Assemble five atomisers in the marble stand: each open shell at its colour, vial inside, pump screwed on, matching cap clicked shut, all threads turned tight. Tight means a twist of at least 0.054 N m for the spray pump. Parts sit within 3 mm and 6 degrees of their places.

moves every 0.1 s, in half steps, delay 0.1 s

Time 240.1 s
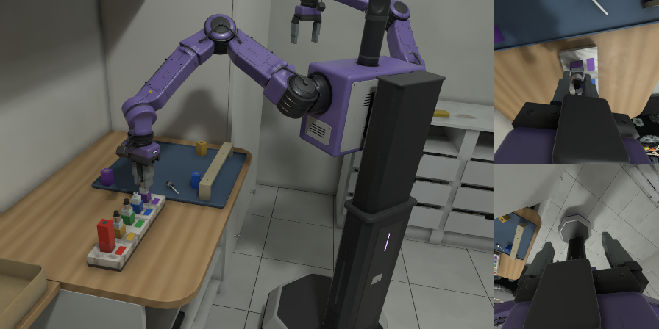C528 R560580657500600500584500554094e640549651 L433660507500600500594500466026e482560558

L500498500501352502500
L500498500501352502500e499514511
L502500499500352500500
L502500499500350500500e498512509
L500500500500350500500
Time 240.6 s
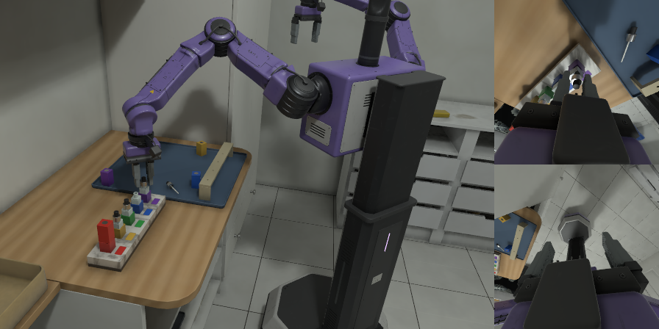C528 R560580657500600500584500554094e640550651 L433660507500600500579500562026e482562560

L500500500500350500500e500508508
L500500500500350500500
L500500500500352500500e500510506
L500500500500352500500
L500500500500352500500e500508506
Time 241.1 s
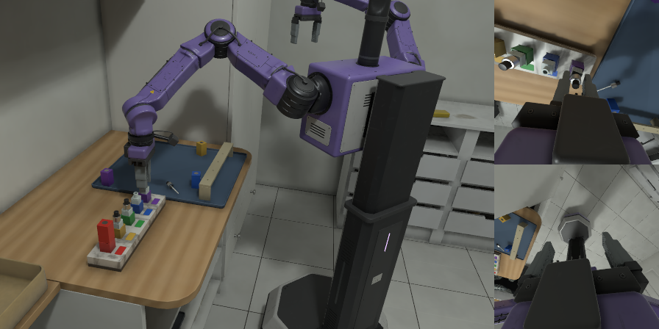C528 R560580657500600500584500554094e640550651 L433660507500600500498500600026e482563561

L500500500500350500500
L500500500500350500500e500508506
L500500500501350502500
L500500500501350502500e499506504
L500498500501350502500
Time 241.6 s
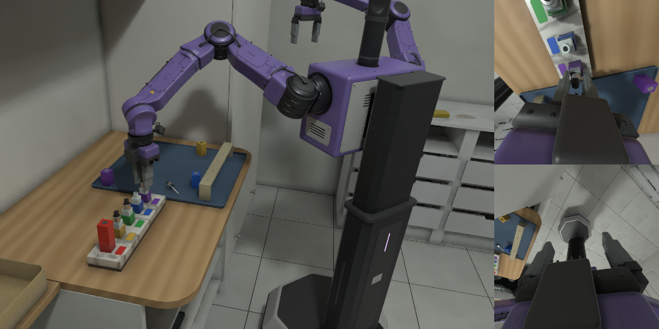C528 R560580657500600500584500554094e640550651 L433660507500600500409500542026e482565562

L500498500500350500500e499506504
L500500500500352500500
L500500500500352500500e499508504
L500500500500352500500
L500500500500350500500e499506504
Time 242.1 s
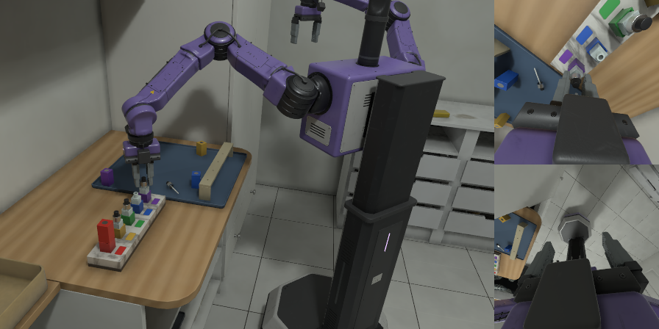C528 R560580657500600500584500554094e640550651 L433660507500600500412500453026e482565562

L500500500500350500500
L502500499500350500500e501504504
L500500500501350502500
L502500499500358500500e501504504
L500498500500396500500
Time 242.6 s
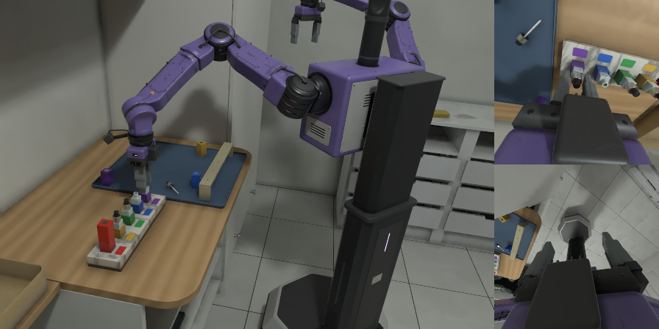C528 R560580657500600500584500554094e640550651 L433660507500600500504500400026e482566562

hold
L500498500500478500500
L500500500500494500484
hold
hold
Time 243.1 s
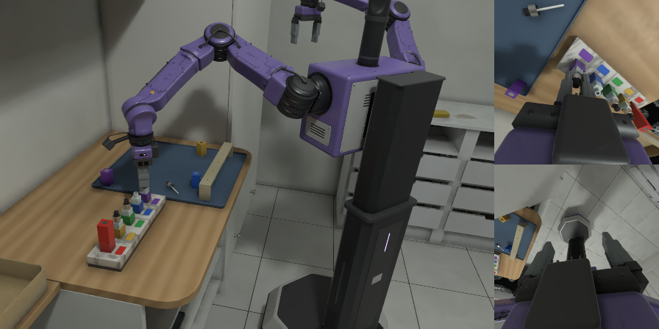C528 R560580657500600500584500554094e640550651 L433660507500600500530500405018e482566563

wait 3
L500500500500546500500
L500500500500592500500e501500502
L500500500500632500500
L500500500500644500500e501502502
L500500500500648500500
